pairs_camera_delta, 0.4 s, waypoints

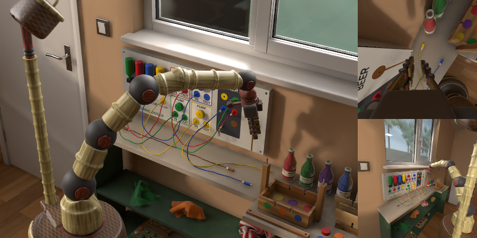R 321 58 2196, 22 75 62, -10 65 -75, 20. Base. Camera 1346, 0 -87 -50

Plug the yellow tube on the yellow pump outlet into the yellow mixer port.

position x=+88 y=+119 z=+41 rotation rx=+1.9 ry=+13.7 rz=+19.9
